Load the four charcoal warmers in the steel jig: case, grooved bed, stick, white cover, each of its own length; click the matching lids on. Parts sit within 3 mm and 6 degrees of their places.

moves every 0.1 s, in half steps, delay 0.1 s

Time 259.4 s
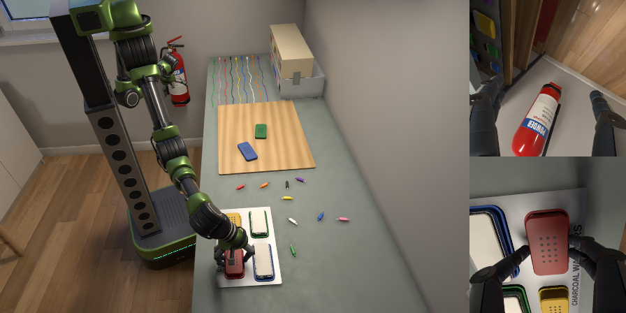C541 R488729381498600500400498496055t500465644i512538647m488538647e434677459 L394736682518588545411533470126t500575645i512426647m488426647e351694592

R497490503t500494501
R499484503i500501500m500501500
R508470504494492502500
R523452504486480503500
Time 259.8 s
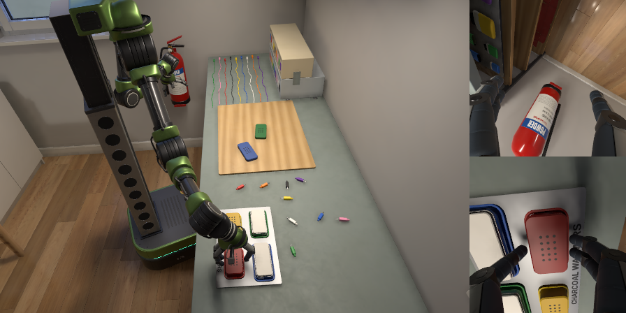C541 R488728382498600500400498496064t500460645i512541647m488541647e434677459 L394736682518588545411533470126t500575645i512426647m488426647e351694592

R548436510470456506500
R577428519456432507500
R607432538442406510500
R629444555436388512500
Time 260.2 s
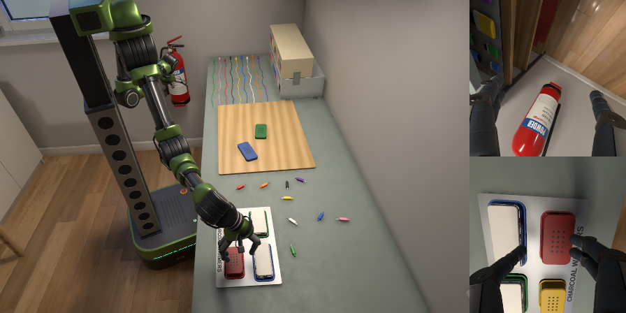C541 R494720382497599486403494477065t500459645i512541647m488541647e438677461 L394736682518588545411533470126t500575645i512426647m488426647e351694592

R641458577436376512500
R644468592438372512500
R639476609444374510500
R632482622450378510500
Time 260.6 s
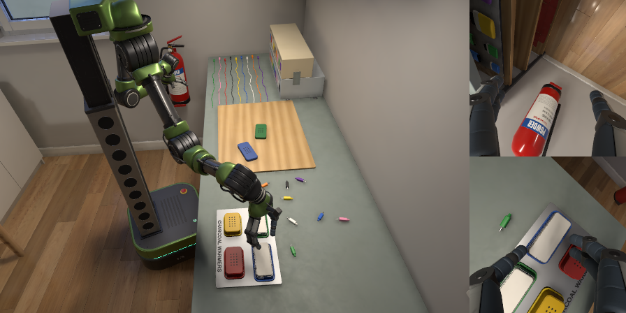C541 R516712392511588454436471429065t500459645i512541647m488541647e445679469 L394736682518588545411533470126t500575645i512426647m488426647e351694592

R619490635456382507500
R609494643460386508500
R598498652462388507500
R587500658466390506500
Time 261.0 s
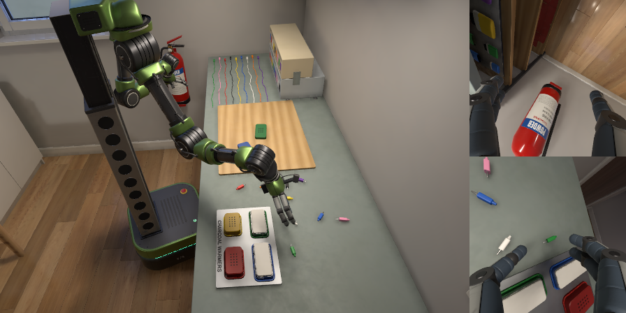C541 R539710415544575450499445416065t500459645i512541647m488541647e450682481 L394736682518588545411533470126t500575645i512426647m488426647e351694592

R576500662467394503500
R566502665471396502500
R556502671470396500500
R547502672472396499500
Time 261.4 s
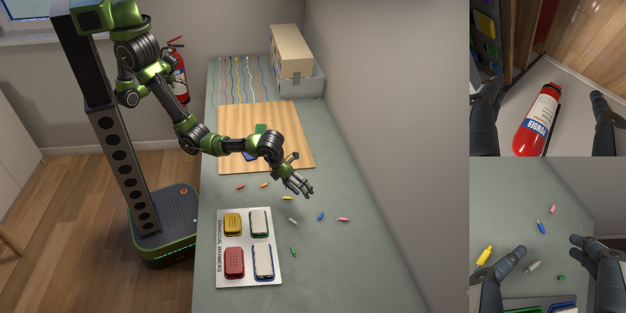C541 R552710441566569470544432441065t500459645i512541647m488541647e452684490 L394736682518588545411533470126t500575645i512426647m488426647e351694592

R536502676471396498500
R526500678471398498500
R516500679470396494500
R505498679469396492500
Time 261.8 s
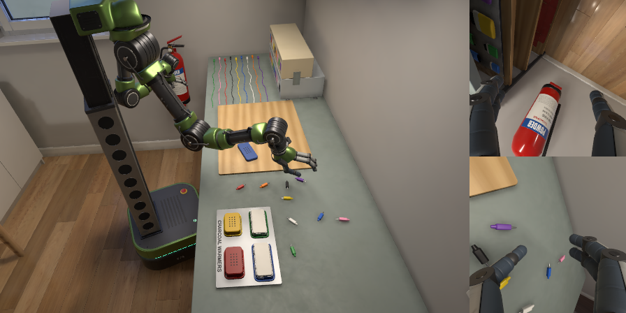C541 R559711466575566497564426480065t500459645i512541647m488541647e452686496 L394736682518588545411533470126t500575645i512426647m488426647e351694592

R495500679469394490500
R486498679466392489500
R476498679464388488500
R464496677460384485500
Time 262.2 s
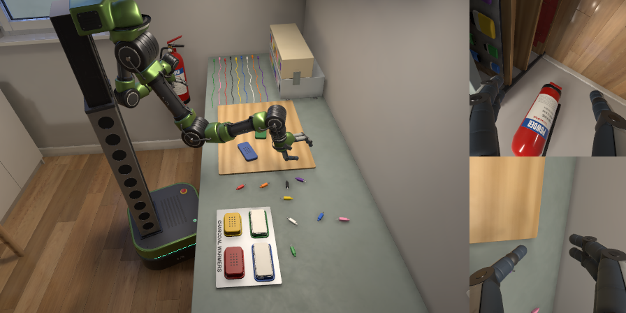C541 R559711496570565529558424530065t500459645i512541647m488541647e450688503 L394736682518588545411533470126t500575645i512426647m488426647e351694592

R452496673457378482500
R442496670453374481500
R432494659448370479500
R423496647443366478500
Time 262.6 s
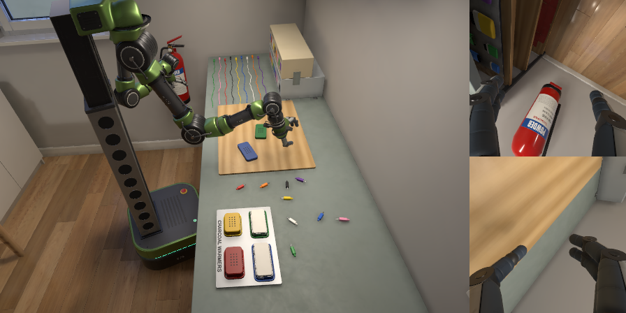C541 R552710525548569554515433573065t500459645i512541647m488541647e447690511 L394736682518588545411533470126t500575645i512426647m488426647e351694592

R417504628439366478500
R415512612435368479500
R414532591430370478500
R416548573429374481500
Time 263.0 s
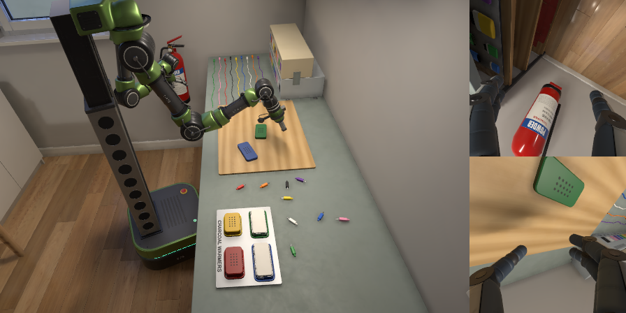C541 R539711547516584552450462577065t500459645i512541647m488541647e443691519 L394736682518588545411533470126t500575645i512426647m488426647e351694592

R422550556430382483500
R431544540433394486500
R445528524443414489500
R459514515455436493500
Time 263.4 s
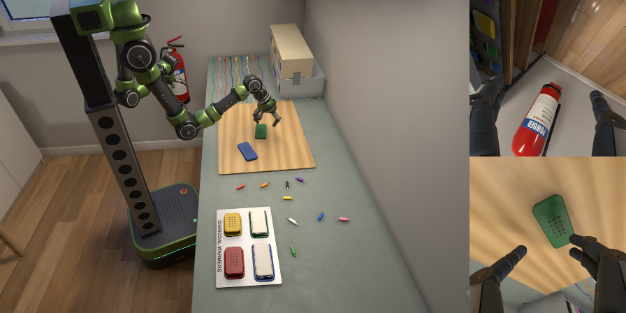C541 R526719557500598520407492536065t500459645i512541647m488541647e435694523 L394736682518588545411533470126t500575645i512426647m488426647e351694592

R474504505473462495500
R485500501487480498500
R494500500
hold
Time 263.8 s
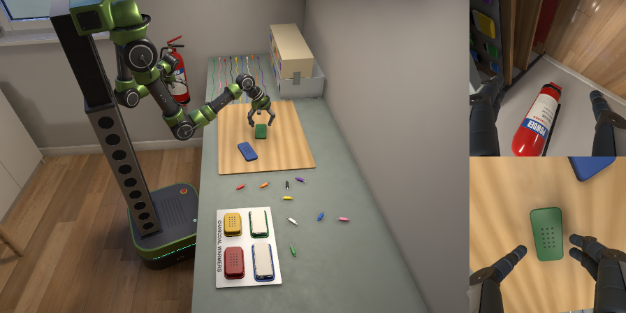C541 R521721558500600500400500509065t500459645i512541647m488541647e431695524 L394736682518588545411533470126t500575645i512426647m488426647e351694592

hold
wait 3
R499500496
hold
hold
